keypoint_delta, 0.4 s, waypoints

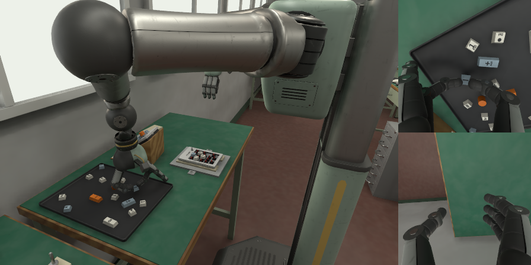R 75 306 1148, 1 100 0, -38 0 -92, 72, tips 0 -45 145, 23 44 147, 0 44 147, -23 44 147. L -179 456 590, 6 100 5, -79 8 -61, 9, tips 0 15 130, 23 -90 140, 0 -11 131, -23 -90 139. Base. Camera 479, 1 41 91, 100 -3 0

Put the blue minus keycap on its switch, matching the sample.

R501500501499501498498499498t500500500i500500499m500500499r500501501 L538464557509499504503500470t500495498i500503502m500507497r500503502 B500500500
